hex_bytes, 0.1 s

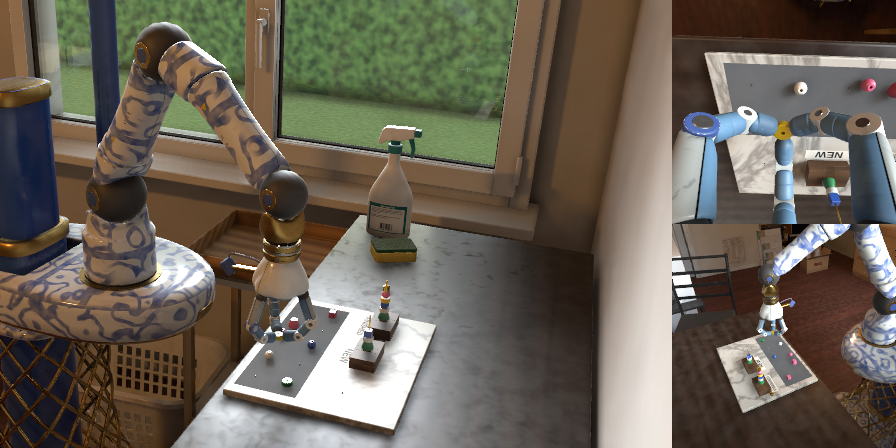R -57 664 1113, 0 100 -1, 72 1 70, 14, tips 0 -16 132, 12 7 132, -13 7 132. Base. Camera 731, 2 38 93, 100 -6 0

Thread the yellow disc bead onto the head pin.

77D8DC7A07F57FC7FFFFF800800800800800800800800800800800800
